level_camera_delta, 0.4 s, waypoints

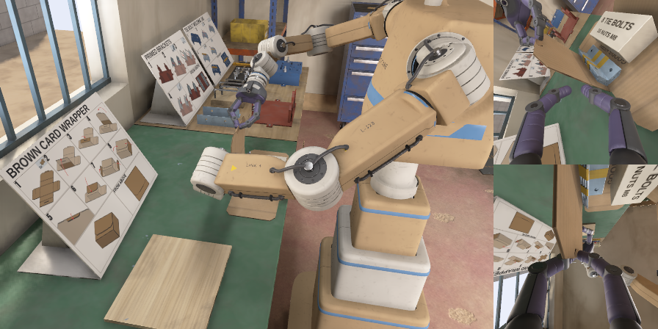R -11 486 1015, -31 50 -81, 92 -4 -38, 0, tips 0 -5 144, 0 8 144. L -44 554 899, 8 40 91, 55 75 -38, 14, tips 0 16 146, 0 -14 146. Base. Camera 664, 1 52 85, 100 -2 0

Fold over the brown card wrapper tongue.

R500501500500500500500t500527482i500460470 L504490497498486470505t500501500i500497501 B500499500
